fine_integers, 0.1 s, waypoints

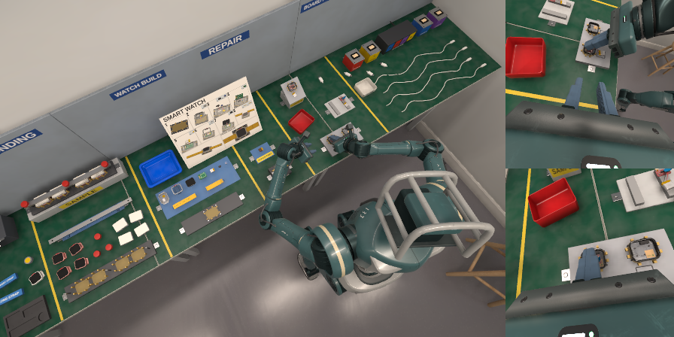R 522 -96 885, 70 13 -70, 18 -98 -1, 0. L 484 50 954, 12 -72 -68, -99 -17 0, 28. Base. Camera 72 469 2159, 33 -10 -94, -35 -94 -2
52214,-9632,88523,-28201,-2558,-11738,0,48433,5038,95423,19016,-16101,8273,2765,0,0,0

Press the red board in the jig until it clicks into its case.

51924,-9770,86817,-28469,-2584,-11296,0,48597,4932,95357,19024,-16093,8245,2765,-18,-66,-9
